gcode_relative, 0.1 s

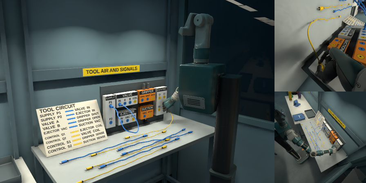R 559 -595 109, 62 -40 -67, 22 91 -34, 3, tips 19 34 106, 19 58 108, 7 45 62, -10 43 56, -22 42 51. Base. Camera -340 1050 661, 58 -79 -21, -81 -59 1

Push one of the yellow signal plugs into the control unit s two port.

G91 G1 X3.4 Y-0.9 Z0.9 A-0.2 B-0.1 C0.1 S0.1
M100 (thumb) -0.5 -1.0 1.0
M100 (index) -0.6 0.6 1.0
